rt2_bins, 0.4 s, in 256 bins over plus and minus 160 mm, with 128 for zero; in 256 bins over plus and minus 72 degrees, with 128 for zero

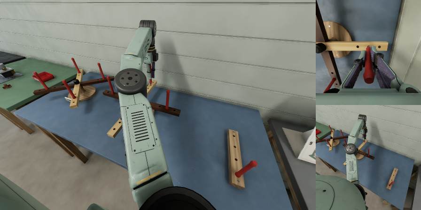R 813 328 162, 0 0 -100, 100 2 0, 11. Base. Head 23 42. Camera 233 33 503, 68 29 -67, 39 -92 0

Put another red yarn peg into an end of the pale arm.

0 128 129 122 128 128 128 240 128 128 128 128 128
